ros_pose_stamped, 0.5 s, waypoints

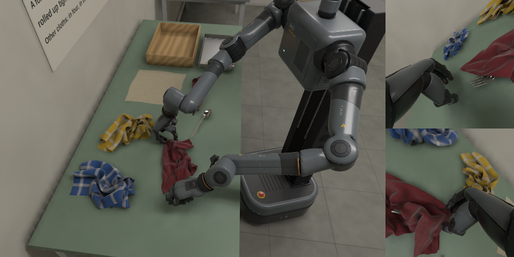R 657 69 25, -35 11 -93, 89 -28 -37, 36, tips 17 21 123, 26 73 125, 6 73 125, -13 41 67. L 663 366 30, 17 -2 -99, -98 11 -17, 37, tips 17 -20 124, 26 -73 125, 6 -73 124, -13 -40 67. Base. Camera 738 879 963, -15 -66 -73, -98 21 1
right_pose: {position: {x: 0.6573, y: 0.0686, z: 0.0254}, orientation: {x: -0.791, y: -0.582, z: 0.108, w: 0.152}}
right_gripper: {position: 0.0355}
right_thumb: {thumb_x: 0.0169, thumb_y: 0.0207, thumb_z: 0.1234}
right_index: {index_x: 0.0259, index_y: 0.0727, index_z: 0.1248}
right_middle: {middle_x: 0.0056, middle_y: 0.0727, middle_z: 0.1246}
right_ring: {ring_x: -0.0131, ring_y: 0.0406, ring_z: 0.0668}
left_pose: {position: {x: 0.6628, y: 0.3662, z: 0.0302}, orientation: {x: -0.663, y: 0.744, z: -0.062, w: 0.057}}
left_gripper: {position: 0.0370}
left_thumb: {thumb_x: 0.0166, thumb_y: -0.0198, thumb_z: 0.1238}
left_index: {index_x: 0.0259, index_y: -0.0734, index_z: 0.1250}
left_middle: {middle_x: 0.0056, middle_y: -0.0732, middle_z: 0.1244}
left_ring: {ring_x: -0.0131, ring_y: -0.0405, ring_z: 0.0667}
base: {forward: 0.0000, left: 0.0000, turn_left: 0.000}

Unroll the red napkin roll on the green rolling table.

right_pose: {position: {x: 0.6561, y: 0.0687, z: 0.0223}, orientation: {x: -0.791, y: -0.582, z: 0.111, w: 0.155}}
right_gripper: {position: 0.0376}
right_thumb: {thumb_x: 0.0169, thumb_y: 0.0199, thumb_z: 0.1231}
right_index: {index_x: 0.0260, index_y: 0.0765, index_z: 0.1253}
right_middle: {middle_x: 0.0056, middle_y: 0.0735, middle_z: 0.1248}
left_pose: {position: {x: 0.6619, y: 0.3133, z: 0.0423}, orientation: {x: -0.737, y: 0.662, z: -0.091, w: 0.101}}
left_gripper: {position: 0.0361}
left_thumb: {thumb_x: 0.0166, thumb_y: -0.0202, thumb_z: 0.1238}
left_index: {index_x: 0.0261, index_y: -0.0739, index_z: 0.1250}
left_middle: {middle_x: 0.0056, middle_y: -0.0731, middle_z: 0.1248}
left_ring: {ring_x: -0.0132, ring_y: -0.0403, ring_z: 0.0664}
